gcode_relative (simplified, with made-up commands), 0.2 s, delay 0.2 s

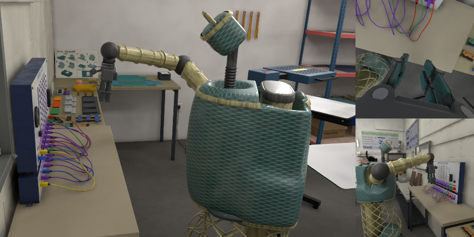R 665 -296 252, 11 5 -99, 41 -91 0, 40. Base. Camera 47 1353 694, 14 -95 -30, -99 -16 5

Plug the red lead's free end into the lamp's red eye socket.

G4 P0
